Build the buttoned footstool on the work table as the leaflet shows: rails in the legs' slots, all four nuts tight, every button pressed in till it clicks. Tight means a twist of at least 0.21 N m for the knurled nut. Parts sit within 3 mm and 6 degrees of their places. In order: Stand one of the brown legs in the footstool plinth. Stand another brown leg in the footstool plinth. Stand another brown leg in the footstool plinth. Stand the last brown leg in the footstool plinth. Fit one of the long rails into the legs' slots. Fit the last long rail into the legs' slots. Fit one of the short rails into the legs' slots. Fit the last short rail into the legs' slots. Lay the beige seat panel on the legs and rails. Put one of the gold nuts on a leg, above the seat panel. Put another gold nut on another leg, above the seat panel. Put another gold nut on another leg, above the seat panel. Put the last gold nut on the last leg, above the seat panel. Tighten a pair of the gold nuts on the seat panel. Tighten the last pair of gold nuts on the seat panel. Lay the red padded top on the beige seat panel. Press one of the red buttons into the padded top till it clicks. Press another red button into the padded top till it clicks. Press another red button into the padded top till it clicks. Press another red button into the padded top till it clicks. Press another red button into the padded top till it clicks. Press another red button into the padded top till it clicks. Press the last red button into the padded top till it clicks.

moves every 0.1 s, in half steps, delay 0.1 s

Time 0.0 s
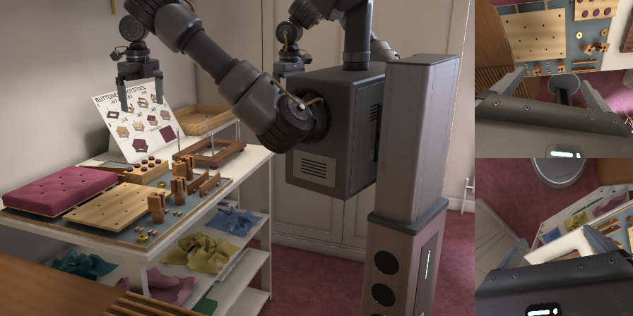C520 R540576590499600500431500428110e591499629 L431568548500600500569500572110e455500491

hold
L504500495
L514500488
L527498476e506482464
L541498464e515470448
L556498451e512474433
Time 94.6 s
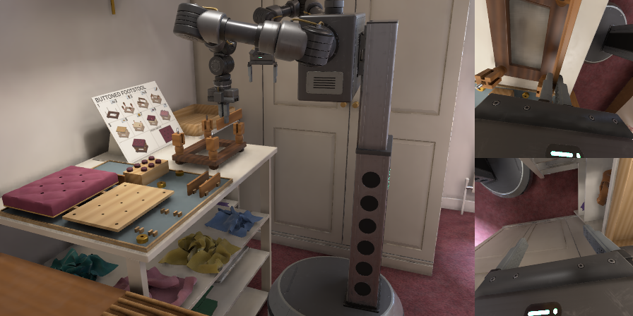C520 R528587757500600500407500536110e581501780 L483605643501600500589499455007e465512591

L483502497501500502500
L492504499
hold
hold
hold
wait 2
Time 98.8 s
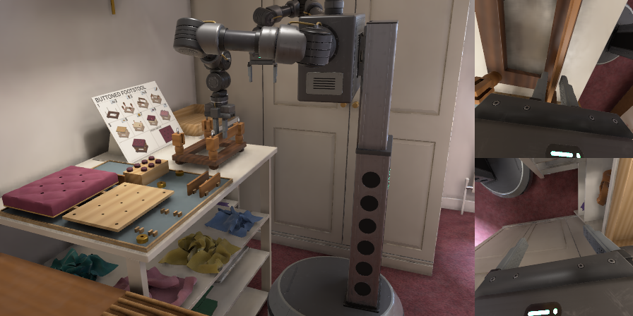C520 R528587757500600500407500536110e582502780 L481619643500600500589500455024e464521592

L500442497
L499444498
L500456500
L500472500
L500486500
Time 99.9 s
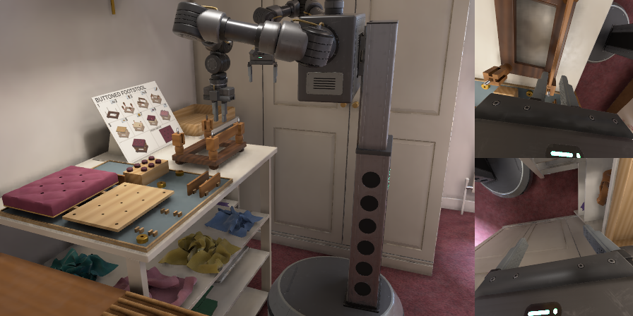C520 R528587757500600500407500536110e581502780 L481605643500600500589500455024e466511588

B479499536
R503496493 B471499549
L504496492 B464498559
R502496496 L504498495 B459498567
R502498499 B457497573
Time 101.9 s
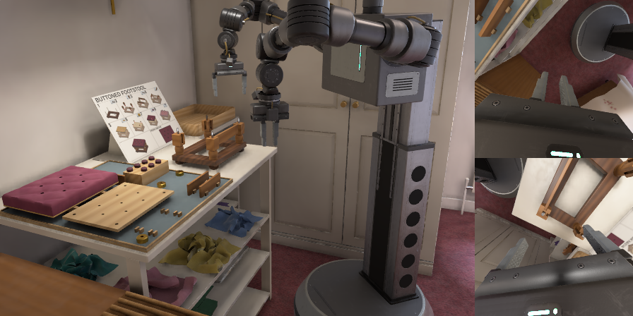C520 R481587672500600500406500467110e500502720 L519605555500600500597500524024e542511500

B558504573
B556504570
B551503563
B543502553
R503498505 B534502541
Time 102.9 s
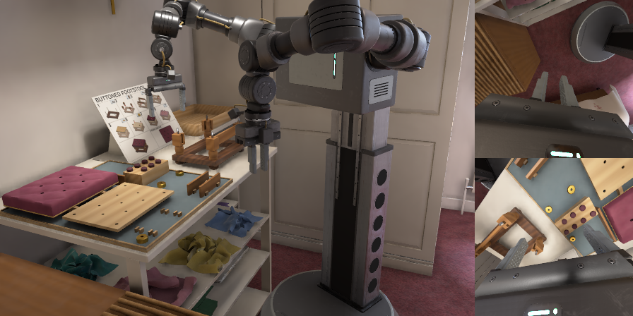C520 R438587608500600501421500439110e445502666 L512605509500600500584500554024e549512468

R498502497 B503500504
B504500506
B505500507
B506500507
B507500508
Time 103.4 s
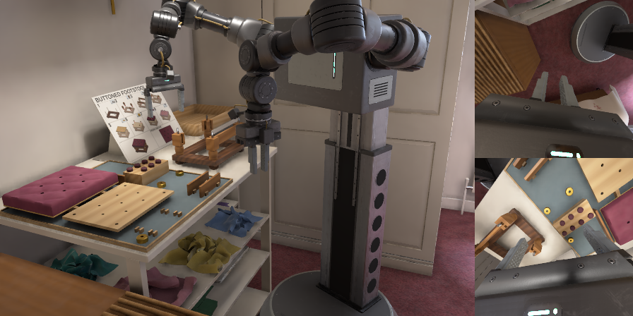C520 R436587604500600500422500437110e442502661 L512605506500600500583500555024e550511465

B507501509
B508501510
B509501510
B509501511
B509501512
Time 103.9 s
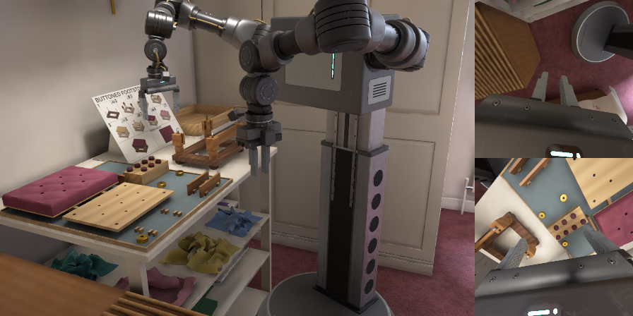C520 R433587596500600500425500434110e436502653 L512605501500600500581500558024e552511461

B510501512
B511501512
B511501512
B511501513
B511501513
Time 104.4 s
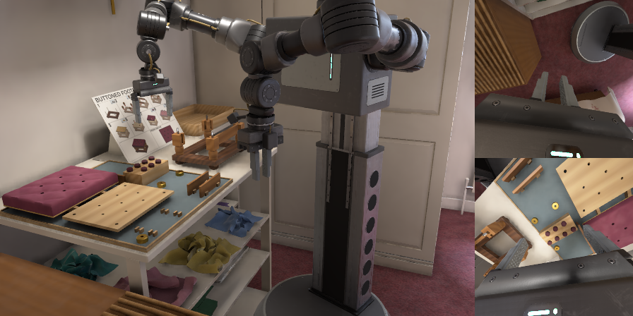C520 R429587585500600500428500431110e429502642 L512605494500600500578500562024e554511456

B511501513
B511501512
B510501512
B510501512
B510501513
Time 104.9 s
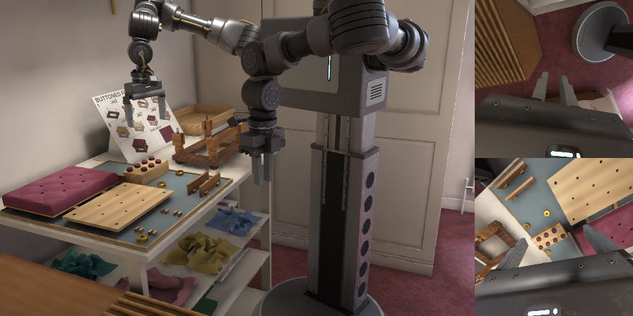C520 R425587574500600500431500427110e423502631 L513605487500600500575500566024e557511451

B510501512
B509501511
B509501510
B508500510
B507500509
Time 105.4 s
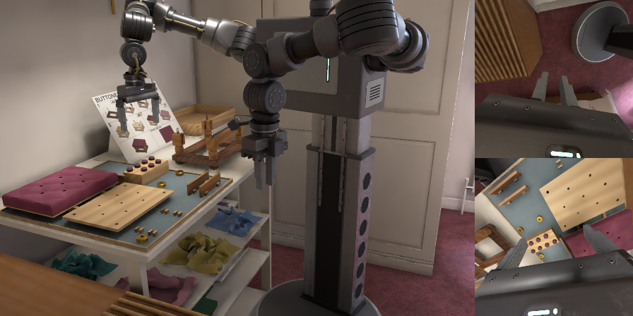C520 R423587563500600500435500424110e418502621 L514605481500600500572500569024e559511447

B506500509
B506500508
B505500507
B504500506
B503500505
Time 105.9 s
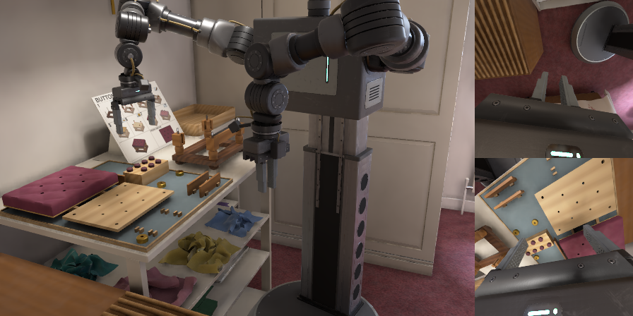C520 R421587558500600500437500423110e415502616 L515605477500600500571500571024e560511445

B502500504
B501500502
hold
hold
hold
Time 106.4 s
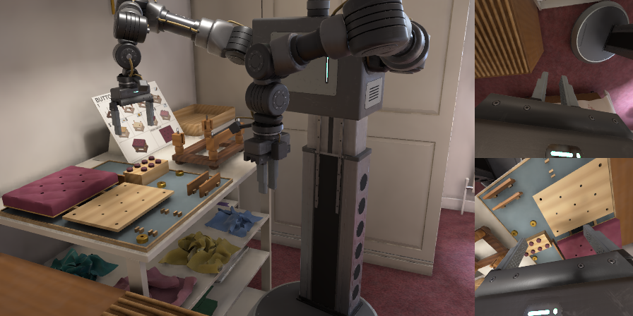C520 R421587555500600500437500422110e414502613 L515605476500600500570500572024e561511444

hold
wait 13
B500500501
B500500504
B500500508
B500500512
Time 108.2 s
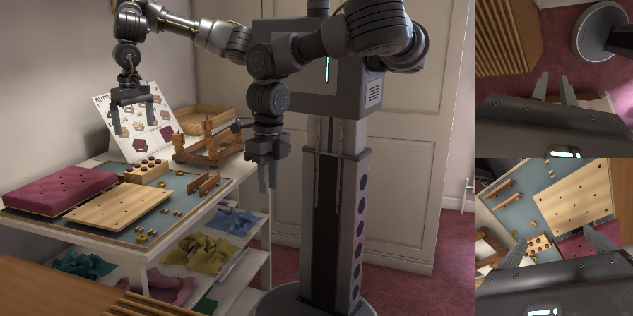C520 R421587555500600500438500422110e414502613 L516604476500600500569500572024e562511444

B500500514
B500500514
B500500513
B500500509
B501500506
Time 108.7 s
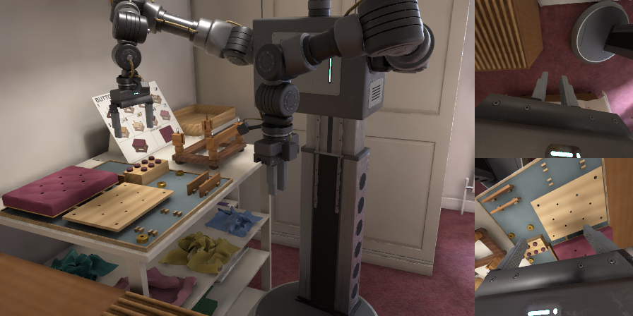C520 R423587548500600500442500419110e413502605 L521605474500600500566500575024e568511444

hold
hold
hold
hold
hold
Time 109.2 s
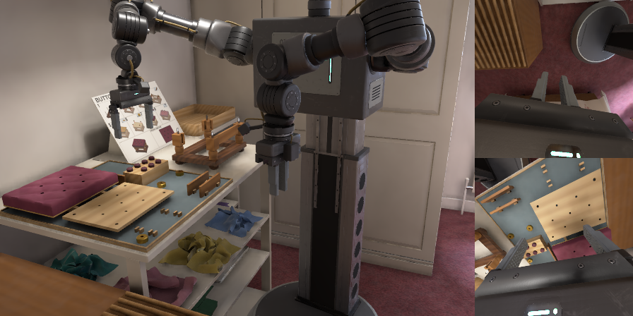C520 R423587547500600500442500419110e413502605 L521605473500600500566500575024e569511444

hold
hold
hold
hold
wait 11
R493504505500508500460
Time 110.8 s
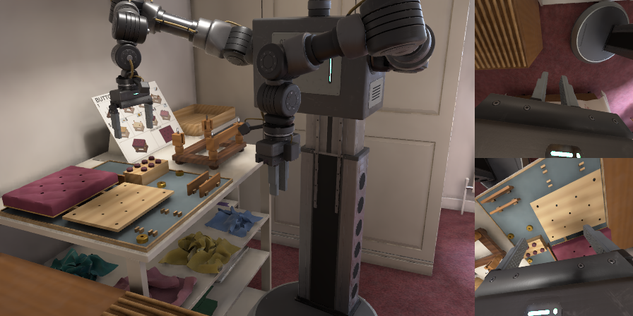C520 R423587547500600500442500419110e413502604 L521605473500600500566500575024e569511444

R484508512498520501460
R471516521496534501460
R459524532496548501460
R447530540494564499460
R439534545493576500460
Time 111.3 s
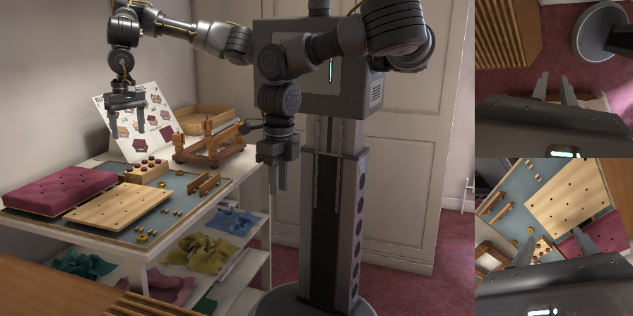C520 R414592553499600497417498445060e411508614 L521605473500600500566500575024e569511444

R434536549492582499460
R434538552492584499468e506540564
R435540553492586499500e509536562
R438540554492586499500
R440540554490586497500
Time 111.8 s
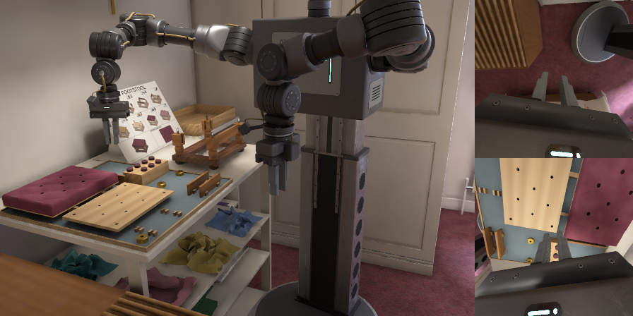C520 R397602567497600491402499519014e413519630 L521605473500600500566500575024e569512444

R442538553489586495500
R445538554488586494500
R446538555488584494500
R449538556490584493500
R453538555489584491500
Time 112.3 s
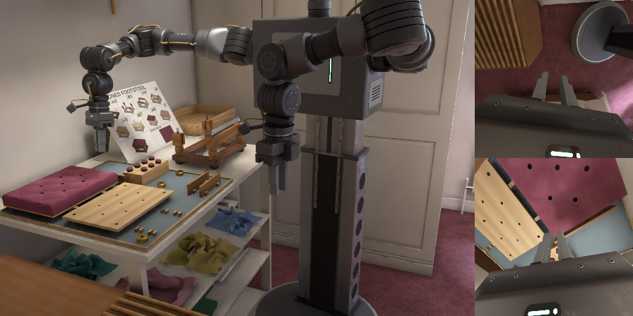C520 R382612582494599484445510583014e417529642 L521604473500600500566500575024e569512444

R456538556488584489500
R457540557488584489500
R459540556488580489500
R464540550488572489500
R471536542489560491500
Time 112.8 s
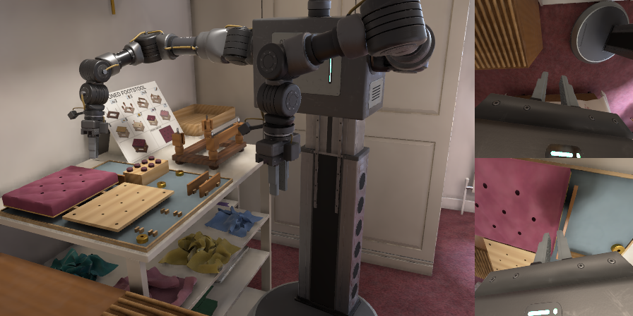C520 R371623596491597478516523596014e420534649 L521604473500600500566500575024e569512444

R479532532493546493500
R485522520495530496500
R491514511497516500500
R497508507500508500500
hold
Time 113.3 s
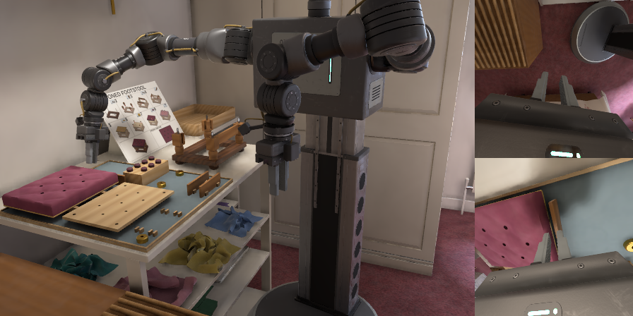C520 R367629601489597477541526587014e421535649 L521605473500600500566500575024e569512444

R502500499500500500500
hold
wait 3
R497510500
R497522500
R497526500
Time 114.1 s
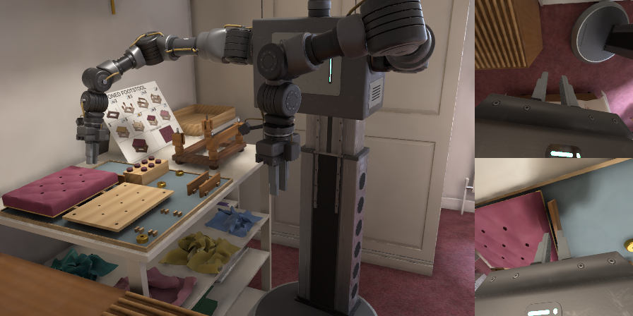C520 R367630601489597477541526587014e420535648 L521604473500600500566500575024e569512444

R500524500
R501524502
R500524500
R500522500
R500518500
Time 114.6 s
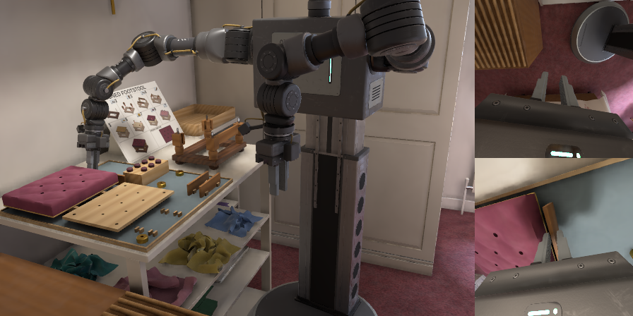C520 R367637601489597477541526587014e418535645 L521604473500600500566500575024e569512444

R500512500
R502506499500500500486
hold
R500500500e503508500
hold
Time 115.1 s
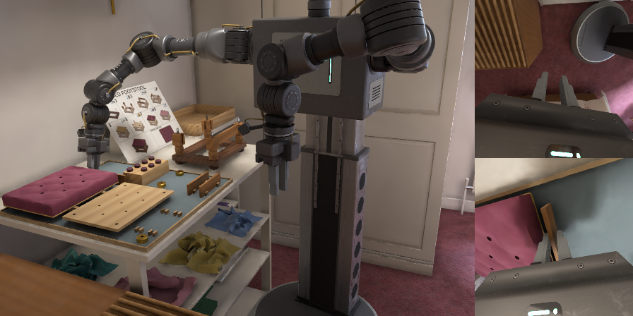C520 R367640601489597477541526587008e418536644 L521604473500600500566500575024e569512444

hold
R500500500
hold
hold
hold
R502482499
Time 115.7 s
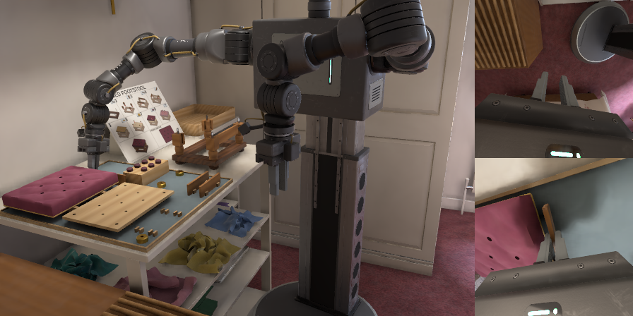C520 R367640601489597477541526587007e418536644 L521604473500600500566500575024e569512444

R502460499
R500442500
R500432500
R500422500
R500412500
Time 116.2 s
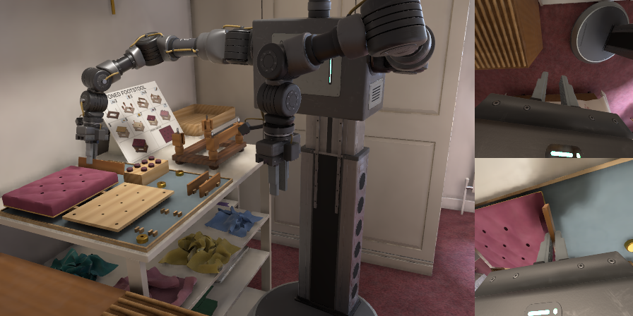C520 R367624601489597477541526587007e422535651 L521604473500600500566500575024e569512444

R500400500
R500398500
R500426500
R500460500
R499478498
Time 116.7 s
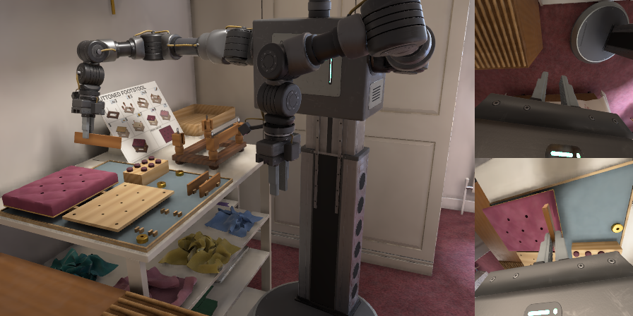C520 R367604601489597477541526587007e423534653 L521604473500600500566500575024e569512444

R499482498
R500482500
R503480500
R502480499
R500480500
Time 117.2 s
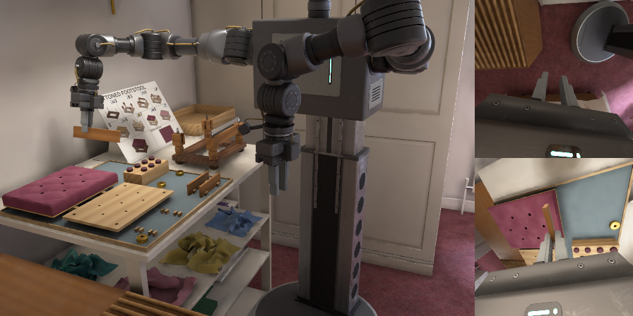C520 R367599601489597477541526587007e423533652 L521604473500600500566500575024e569512444

R498480501e500490500
R500480500e500488503
R502482499e500490500
R503484500
R500484500
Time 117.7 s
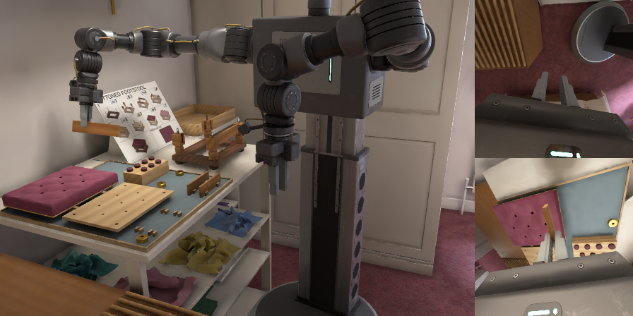C520 R367595601489597477541526587007e422531652 L521605473500600500566500575024e569511444

R500486500
R500484500
R500484500
R500486500e502478499 Le501500502
hold
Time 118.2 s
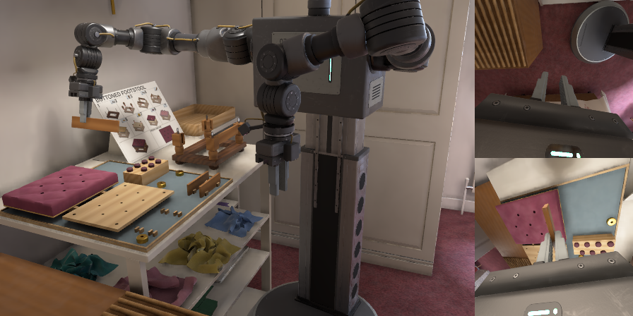C520 R367591601489597477541526587007e423528652 L521605473500600500566500575024e569511444

hold
R500498497
hold
hold
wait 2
R501498502
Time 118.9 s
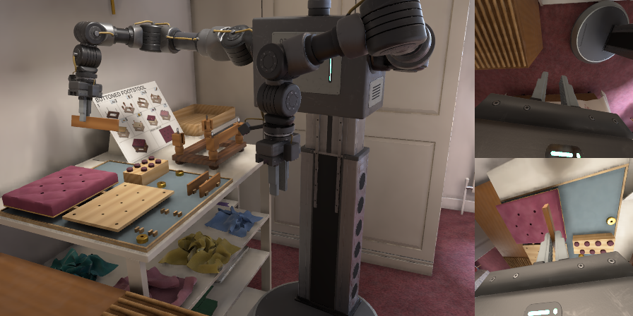C520 R367590601489597477541526587007e423527652 L521605473500600500566500575024e569511444

hold
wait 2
B500500498
B500500493
B500500483
B499500471
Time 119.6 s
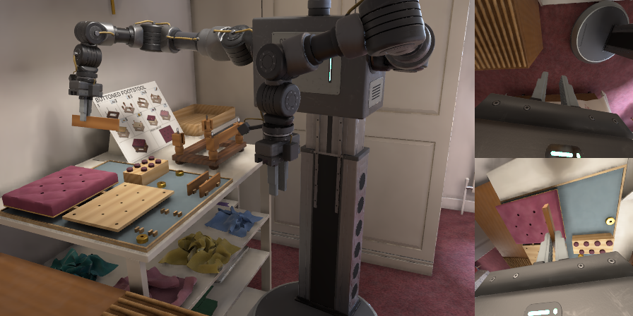C520 R367590604489597477542525587007e424526654 L519605473500600500567500574024e567511444

R499500506 B499500461
L499498506 B499500455
R502500506 L498498504 B500500449
B500500442
R502498499 B501500435
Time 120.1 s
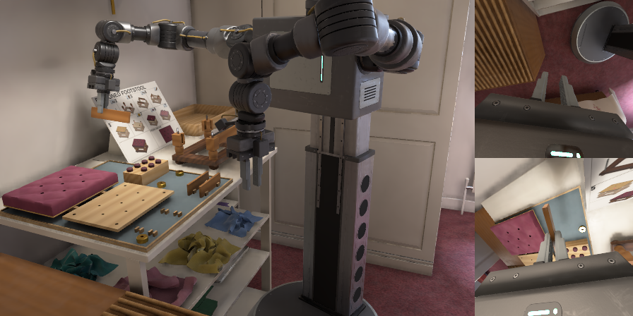C520 R374590636485597479555526579007e436526673 L504604483500600500578500563024e549511445

L500500500 B500500430
B500500425
R502500503 B500500421
R502498503 B500500418
B500500416
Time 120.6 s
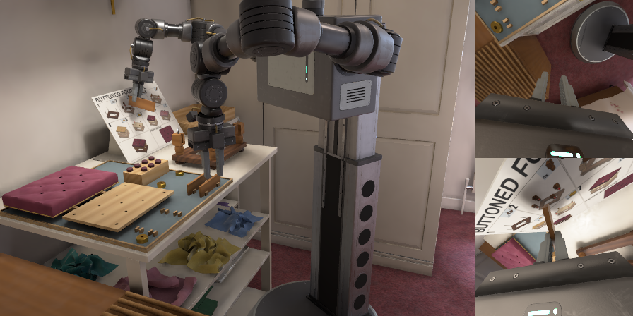C520 R400590691480597484577526559007e473526710 L477605506500600500593500537024e506511458

B500500418
B500500419
B500500420
B500500423
B500500430
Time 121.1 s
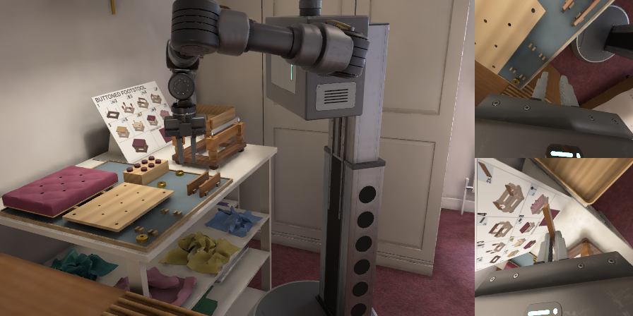C520 R441590735476597491591526533007e516526732 L460605535500600500600500508024e473511481

B500500435
B500500442
R498498497 B499500448
B499500456
B500500465
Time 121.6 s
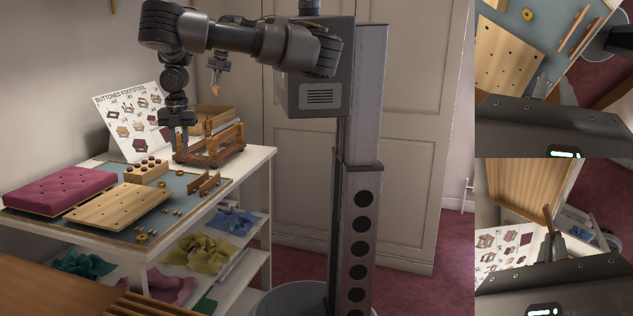C520 R473590756475597496595526515007e544526738 L454605557500600500599500488024e457511499

L500500497 B500500475
R498500497 B500500484
R495498493 L499500496
R497498495
L500500497
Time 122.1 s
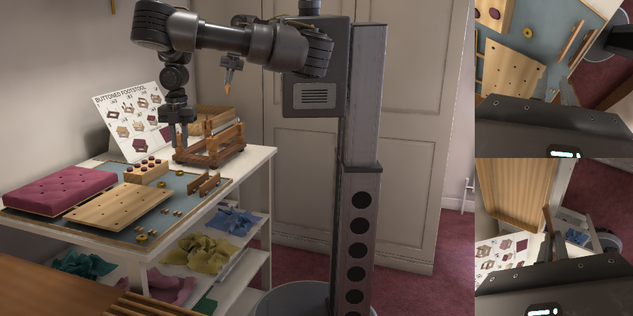C520 R485590762474597498596526509007e557526739 L452604564500600500598500482024e451511508

hold
hold
hold
R493500490502492499500 L499498488500498500500
R487502482504484499500e493502500 L500494476500494500500
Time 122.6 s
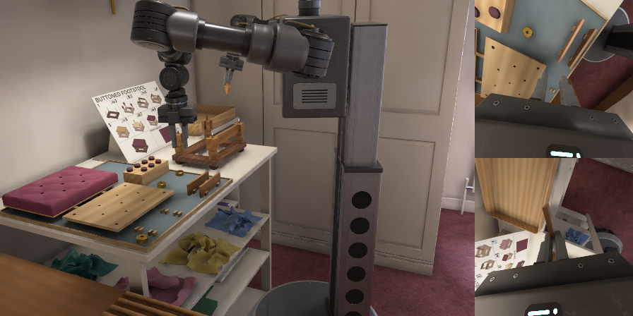C520 R485590762474597498596526509007e557526739 L453604564500600500598500482024e451511508

R484502477504482499500 L499492471500492500500
R484500477504482499500 L499494471500492500500
R485502476503480498500 L500494473500494500500
R487504478503482498500e493502500 L500494473500494500500
R482502478504480499500 L501494470500492500500
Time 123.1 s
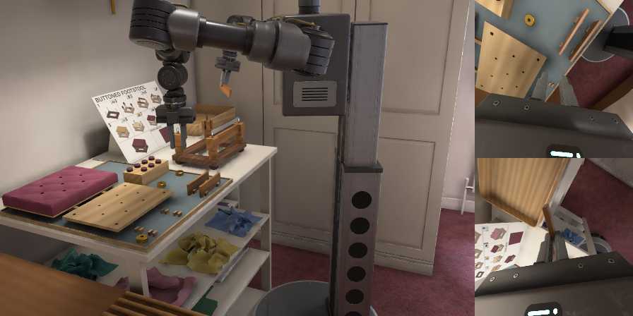C520 R480591756476597497593524527007e554527739 L452602557500600500599500488024e452510501

R473504462508466497500e493518500 L500490448500486500500e518478456
R460502443512452496500e484524499 L499482430500482500500e528466436
R447506418515434494500e441492495 L501480411500478500500e538478415
R431498392520410491500e417480493 L500474400500474500500e545484400
R417488365526388489500 L498472389499470498500e550484394
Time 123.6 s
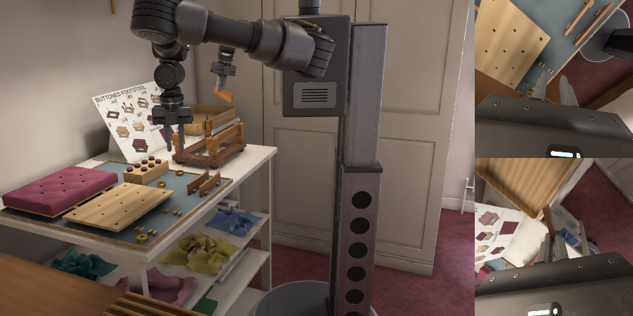C520 R475596748477597496586522546007e550531739 L452599540499600500600501504024e457505487

R412484351529372489500 L498474386499470498500e555486395
R420488348530370491500 L497476385500470500500
R439496365523390491500 L497476385500472500500
R462510387513416494500 L499474388499472498500
R472514398507426493500 L501474397499472498500e569484432
